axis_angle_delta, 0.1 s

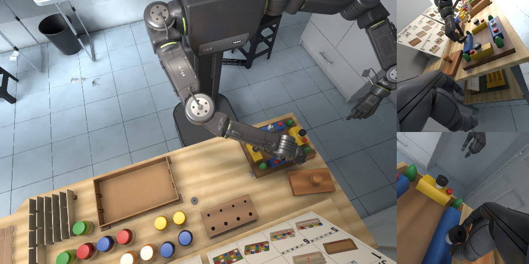R 549 142 40, 0 0 -100, 22 98 0, 19, tips 13 17 105, 13 61 105, 6 37 62, -8 33 55, -18 32 50. L 473 466 75, 0 0 -100, -51 86 0, 26, tips 13 -12 105, 13 -65 105, 5 -37 62, -8 -33 55, -18 -33 50. Base. Camera 695 -290 845, -42 14 -90, 33 94 -1

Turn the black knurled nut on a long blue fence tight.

right position: -0.4 0.1 0.1; rotation: 0.03 -0.02 1.00 13.0; gripper: 1.9; thumb: 0.0 0.1 0.0; index: 0.0 0.1 0.0; middle: 0.0 0.0 0.0; ring: 0.0 0.0 0.0; little: 0.0 0.0 0.0
left position: 0.0 0.0 0.0; thumb: 0.0 0.1 0.0; middle: 0.0 0.0 0.0; ring: 0.0 0.0 0.0; little: 0.0 0.0 0.0
